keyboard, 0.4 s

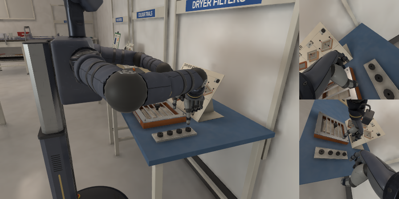R 165 365 752, 0 100 0, 23 0 97, 45, tips 15 7 125, 15 90 126, 6 44 74, -10 40 66, -21 39 60. L 172 398 955, 1 100 0, -93 1 -38, 49, tips 15 -1 124, 15 -86 125, 6 -44 75, -10 -40 66, -21 -39 60. Base. Camera 1388, 0 36 93, 100 0 0

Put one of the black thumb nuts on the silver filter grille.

R> d24 f26 w39 q16 x16 thumb 0 7 0 index 0 -10 0 L> a38 f12 s14 e31 j1 x20 thumb 0 -10 0 index 0 7 0
